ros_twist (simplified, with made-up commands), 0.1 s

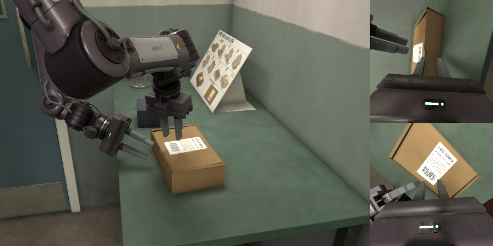R 440 -69 117, 14 10 -98, 60 -80 0, 29. L 382 -19 56, 73 -54 -41, -45 7 -89, 32. Base. Camera 112 -803 532, 40 81 -43, 90 -44 1

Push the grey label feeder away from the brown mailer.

right_twist: {linear: {x: 0.006, y: -0.097, z: 0.119}, angular: {x: -0.01, y: -0.03, z: 0.00}}
right_gripper: {position: 0.069}
left_twist: {linear: {x: -0.011, y: 0.119, z: 0.152}, angular: {x: -0.05, y: -0.02, z: -0.01}}
left_gripper: {position: 0.070}
cmd_vel: {linear: {x: 0.000, y: 0.000}, angular: {z: 0.00}}
